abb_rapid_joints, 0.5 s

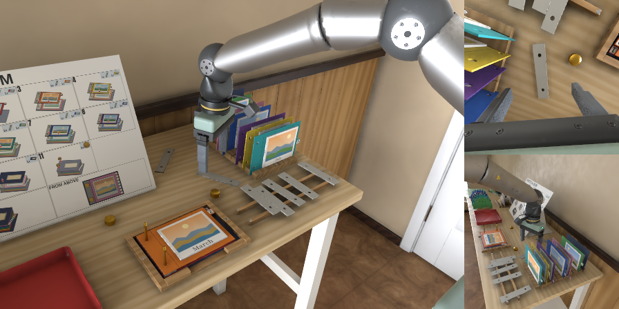R joints -24 50 -5 68 5 62 -9, 647 240 57, 0 0 -100, -46 89 0, 92. Torso joints 450. Camera 51 685 536, 65 -54 -53, -61 -79 6
MoveAbsJ [-24.4,50.3,-5.2,67.5,4.6,62.4,-8.6], vmax, fine, tool0;
g_MoveTo 92.2;
Set_torso [449.7];

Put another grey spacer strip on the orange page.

MoveAbsJ [-24.6,53.1,-5.3,68.7,5.0,58.5,-8.9], vmax, fine, tool0;
g_MoveTo 30.1;
